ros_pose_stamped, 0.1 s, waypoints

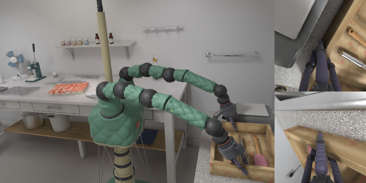R 833 -447 953, 56 1 -83, -71 -51 -49, 28. L 805 -41 950, 38 0 -93, 81 -49 33, 28. Camera 725 -1412 1677, -34 88 -34, 94 33 -8
right_pose: {position: {x: 0.8326, y: -0.4474, z: 0.9532}, orientation: {x: -0.830, y: 0.473, z: -0.254, w: 0.150}}
right_gripper: {position: 0.0280}
left_pose: {position: {x: 0.8050, y: -0.0410, z: 0.9495}, orientation: {x: 0.848, y: 0.494, z: 0.167, w: 0.095}}
left_gripper: {position: 0.0280}

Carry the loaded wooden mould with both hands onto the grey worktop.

right_pose: {position: {x: 0.8323, y: -0.4474, z: 0.9519}, orientation: {x: -0.830, y: 0.476, z: -0.251, w: 0.148}}
right_gripper: {position: 0.0582}
left_pose: {position: {x: 0.8055, y: -0.0369, z: 0.9455}, orientation: {x: 0.848, y: 0.494, z: 0.166, w: 0.094}}
left_gripper: {position: 0.0581}
